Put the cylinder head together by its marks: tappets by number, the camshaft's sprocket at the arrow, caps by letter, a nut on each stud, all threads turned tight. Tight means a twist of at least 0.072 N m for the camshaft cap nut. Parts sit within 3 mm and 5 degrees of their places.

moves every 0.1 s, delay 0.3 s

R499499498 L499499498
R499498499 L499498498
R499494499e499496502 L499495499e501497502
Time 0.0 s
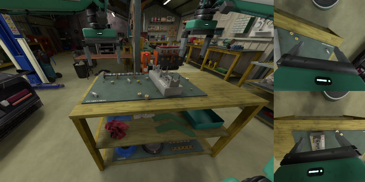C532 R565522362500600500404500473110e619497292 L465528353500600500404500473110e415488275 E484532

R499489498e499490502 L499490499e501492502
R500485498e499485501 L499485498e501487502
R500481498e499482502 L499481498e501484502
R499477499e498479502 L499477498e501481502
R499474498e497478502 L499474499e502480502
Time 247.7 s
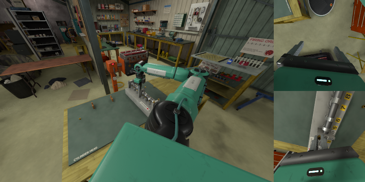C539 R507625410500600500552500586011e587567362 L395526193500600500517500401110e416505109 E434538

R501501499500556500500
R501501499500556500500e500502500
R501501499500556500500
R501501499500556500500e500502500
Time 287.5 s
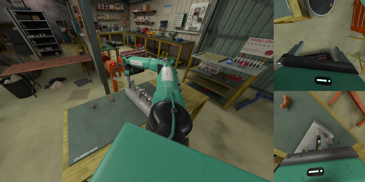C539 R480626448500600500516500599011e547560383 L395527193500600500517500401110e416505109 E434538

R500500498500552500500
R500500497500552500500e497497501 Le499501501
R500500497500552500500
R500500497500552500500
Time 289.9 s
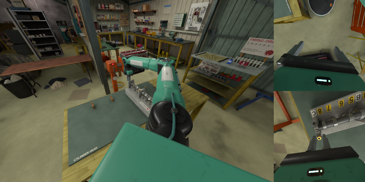C539 R480626447500600499555499417022e546560383 L395527193500600500517500401110e416505109 E434538

R500497499501443501500
R501499499500442500500
R501499499500442500500
R500499499500442500500
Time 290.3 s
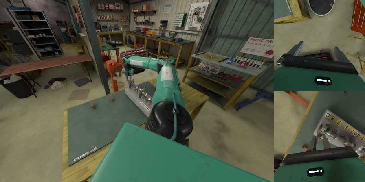C539 R480626447501600500599499484022e546559382 L395526193500600500517500401110e416505109 E434538

R500498498500442500500
R500498498500443500500
R501498498500443500500e498498499
R501499499500442500500
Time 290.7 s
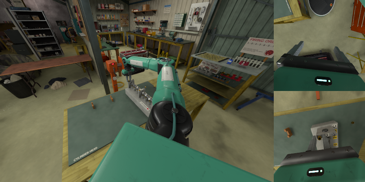C539 R480626447500600500578500563022e547560382 L395526193500600500517500401110e416505109 E434538

R501499499500442500500
R500499499500442500500
R501498498500442500500
R500498498500443500500
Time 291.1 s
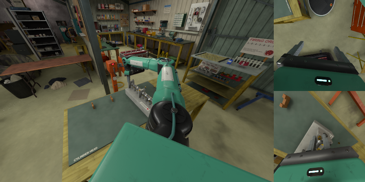C539 R480626447501600500506500600022e546560383 L395527193500600500517500401110e416505109 E434538

R501498499500442500500
R500499499500443500500e496497501 Le499501501
R500498499500442500500
R500497498500444500500
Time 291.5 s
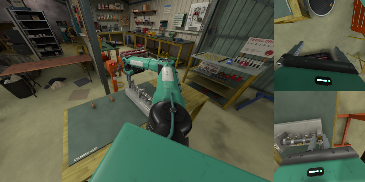C539 R480626447500600500430500571022e547560382 L395527193500600500517500401110e416505108 E434538

R501499498500455500500
R501499499500468500478
R501498499500483500500
R501497499500493500500
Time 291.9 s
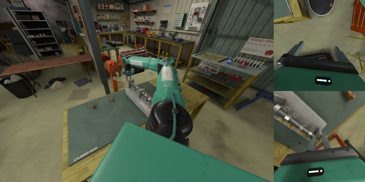C539 R480626447500600500400500507022e547559382 L395527193500600500517500401110e416505109 E434538

hold
hold
hold
hold
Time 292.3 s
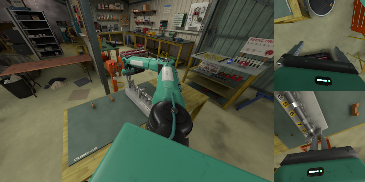C539 R480626447500600500405500468012e547560382 L395527193500600500517500401110e416505109 E434538

hold
R500497499500516500500
R500497499500533500500
R500497499500546500500
R500497499500553500500
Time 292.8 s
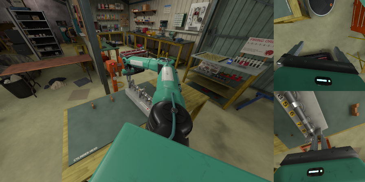C539 R481626447500600500405500469011e547560382 L395527193500600500517500401110e416505108 E434538

R500497498500557500500
R500497499500558500500e498497501 Le499500501
R500497499500558500500
R500497499500557500500
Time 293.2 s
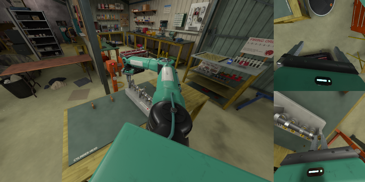C539 R481626447500600500407500536011e546560382 L395527193500600500517500401110e416505109 E434538

R500497499500558500500
R500497499501558500500
R500497499501558500500
R500497499500557500500
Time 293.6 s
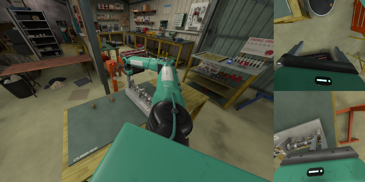C539 R481626447500600499464501593011e546559382 L395527193500600500517500401110e416505109 E434538

R500497499500558500500
R500497499500557500500e497496501 Le499500501
R500497499500558500500
R500497499500558499500
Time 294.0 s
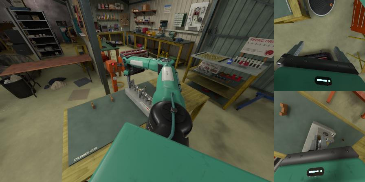C539 R481626447500600499535501594011e547560382 L395527193500600500517500401110e416505109 E434538

R500497499500558499500
R500497499501558500500
R500497499501558500500
R500497499501557500500
